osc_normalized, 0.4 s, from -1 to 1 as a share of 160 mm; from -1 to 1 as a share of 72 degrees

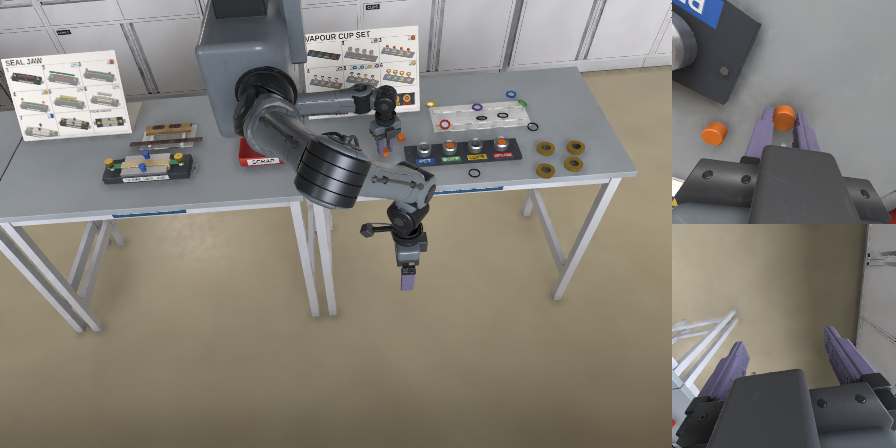R 322 -382 234, 0 0 -100, 0 -100 0, 94. L 335 259 30, 0 0 -100, -93 -37 0, 27. Base. Camera 204 -1089 1265, -3 64 -77, 100 -3 -6

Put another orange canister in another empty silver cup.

[0.000, 0.000, 0.000, 0.000, 0.000, 0.000, -1.00, 0.290, -0.035, 0.263, 0.000, 0.000, 0.000, 0.55, 0.000, 0.000, 0.000]
